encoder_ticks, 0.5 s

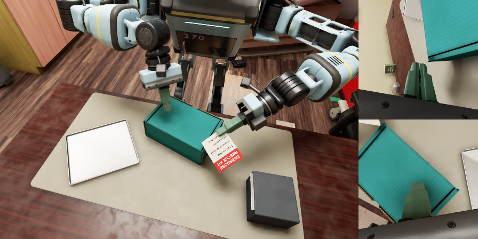R joints 138 33 -89 106 -95 74 41, 569 -70 144, 36 25 -90, 57 -82 0, 0. L joints 135 49 -99 104 -81 26 -96, 632 100 149, 48 -73 -50, -26 42 -87, 0. Torso joints 253. Base. Camera 983 32 626, -61 -9 -79, -19 98 3
3620,2421,1036,3254,965,2894,2512,0,3579,2603,925,3228,1131,2345,955,0,253,0,0,2048

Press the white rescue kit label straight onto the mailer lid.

3619,2420,1036,3253,964,2892,2512,0,3408,2524,1160,3112,1449,2641,452,5,254,0,0,2048
